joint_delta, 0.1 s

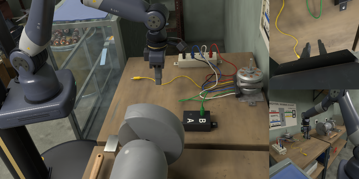R joints 20 41 72 -1 71 -6, 528 -177 95, -7 1 -100, -23 -97 1, 28. Torso joints 429. Camera 449 -1005 647, -1 82 -57, 98 -9 -15

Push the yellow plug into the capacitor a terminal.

R468524472496596526500
